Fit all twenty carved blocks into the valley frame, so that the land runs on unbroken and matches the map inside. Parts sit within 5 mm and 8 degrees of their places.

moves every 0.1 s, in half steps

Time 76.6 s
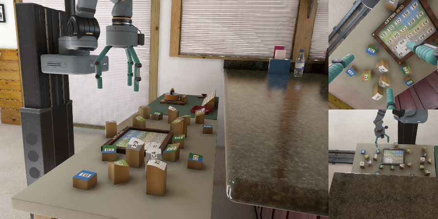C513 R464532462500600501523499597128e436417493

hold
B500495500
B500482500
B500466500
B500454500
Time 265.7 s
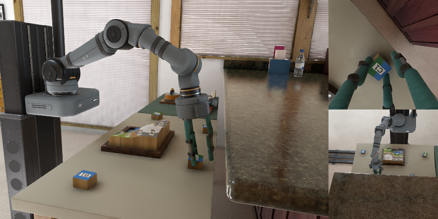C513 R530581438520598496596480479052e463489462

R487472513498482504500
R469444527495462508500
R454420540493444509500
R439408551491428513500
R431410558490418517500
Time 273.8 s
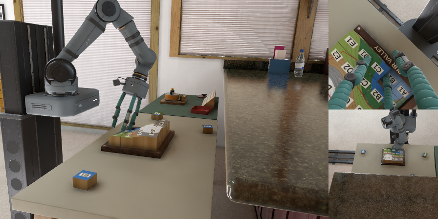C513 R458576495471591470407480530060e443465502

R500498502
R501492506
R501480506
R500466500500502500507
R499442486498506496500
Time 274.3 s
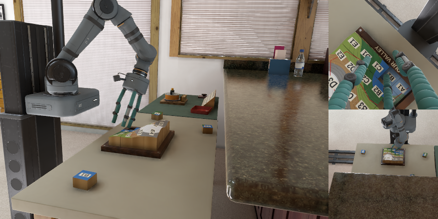C513 R458571495471591471407481531062e441463501

R497422470499514494500
R491432441497530486500
R490456409496546480500
R487480382496558476500
R486494370496564474500
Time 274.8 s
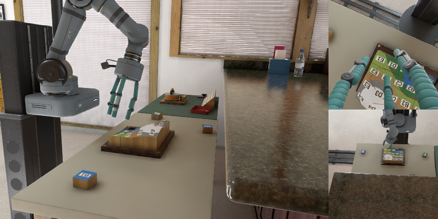C513 R456558473478595479423497564067e425455487

R484502368498568474500
R484508368498568474500e455508440
R484522366500570476500e470518435
R484536366502570478500
R488548364504570478500
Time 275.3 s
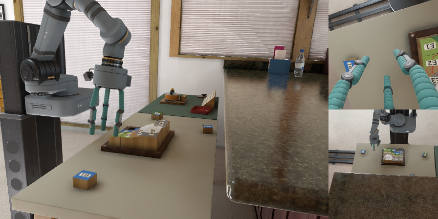C513 R452564438489599491479506598067e416458469

R488554366506570480500
R487554376506564482500
R489548395505556486500
R495534427503540490500
R498520458501522494500
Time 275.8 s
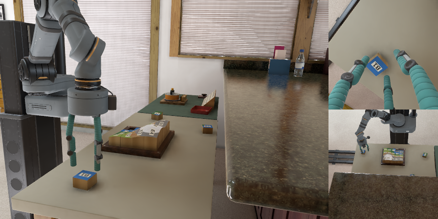C513 R450575411499600501529499596067e417469448

R500508482498508496500
R503502494498502498500
R502500500
hold
hold
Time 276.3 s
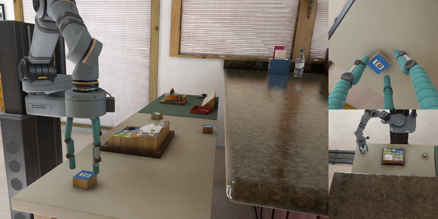C513 R450576410500600500531500595067e417470446

hold
R500514500
R500526502
R500528502
R500522500500500500460
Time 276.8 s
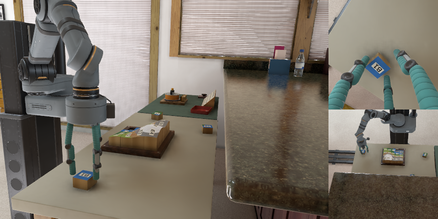C513 R450581410500600500531500595067e418472445

R500514500500500500460
R500508500500500500460
R500502500500500500460
R500500500500500500460
R500500500500500500460
